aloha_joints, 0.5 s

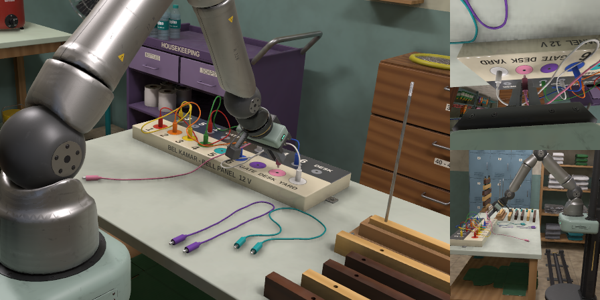R joints -5 40 0 111 10 -13 -7, 667 44 87, 67 2 -74, -3 100 -1, 11. Torso joints 510. Camera -323 -643 573, 70 60 -37, 67 -74 6
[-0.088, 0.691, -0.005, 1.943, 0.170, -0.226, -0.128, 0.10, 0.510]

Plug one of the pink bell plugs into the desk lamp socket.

[-0.086, 0.709, -0.001, 1.940, 0.168, -0.239, -0.125, 0.00, 0.510]
